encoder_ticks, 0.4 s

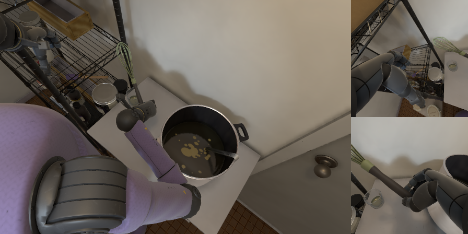R joints -8 37 -19 128 -8 -84 115, 386 -319 221, 48 26 -84, 35 -93 -9, 12, tips 17 25 105, 26 52 106, 7 52 106. L joints 109 0 -94 100 72 -89 100, 407 -80 484, 0 0 -100, -100 0 0, 83, tips 17 11 104, 26 -92 107, 7 -92 107. Torso joints 631. Camera -13 -354 916, 44 -12 -89, -9 -99 9
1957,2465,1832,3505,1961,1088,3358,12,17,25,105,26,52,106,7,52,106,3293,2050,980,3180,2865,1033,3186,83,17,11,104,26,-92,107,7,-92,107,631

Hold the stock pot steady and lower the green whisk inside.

1919,2588,1865,3529,1968,1262,3322,0,19,47,97,26,38,99,7,45,103,3292,2051,979,3181,2864,1033,3186,83,17,11,104,26,-92,107,7,-92,107,632
